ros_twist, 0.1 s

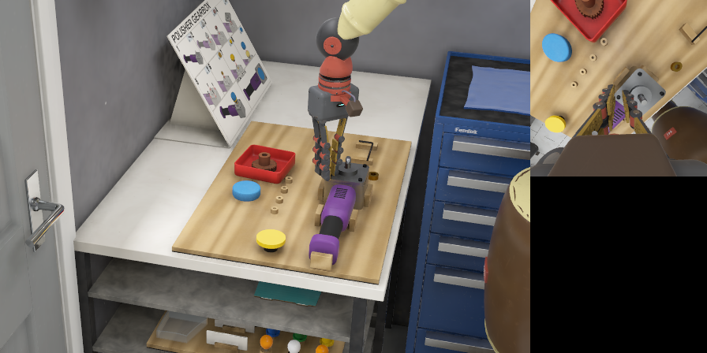R 541 -63 95, 0 0 -100, -78 -63 0, 15. Base. Camera 385 1549 943, 15 -87 -48, -98 -19 2

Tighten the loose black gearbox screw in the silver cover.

twist: {linear: {x: 0.011, y: 0.016, z: 0.000}, angular: {x: 0.00, y: 0.01, z: 2.04}}
gripper: {position: 0.015}
cmd_vel: {linear: {x: 0.000, y: 0.000}, angular: {z: 0.00}}
